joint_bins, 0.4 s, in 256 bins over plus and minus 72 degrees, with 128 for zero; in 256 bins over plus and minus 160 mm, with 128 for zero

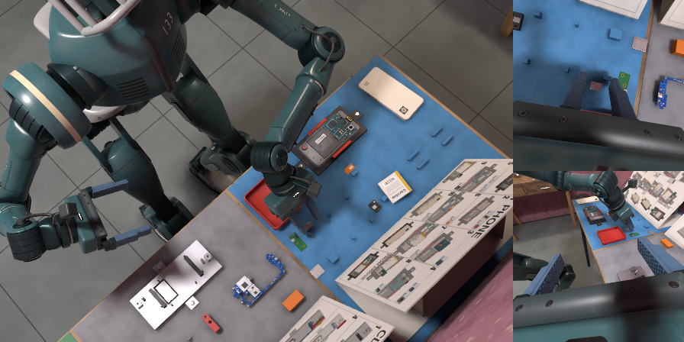R joints -13 33 43 139 -66 89 -49, 287 -232 201, 35 88 -32, 94 -30 18, 110. L joints 61 18 -74 98 -149 87 68, 535 21 30, 57 -3 -82, -6 -100 0, 34. Torso joints 329. Base. Camera 791 -321 1400, -29 24 -93, 73 68 -5

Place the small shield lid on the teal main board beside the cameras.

128 128 128 128 128 128 128 255 128 128 128 128 128 128 128 56 128 128 128 128
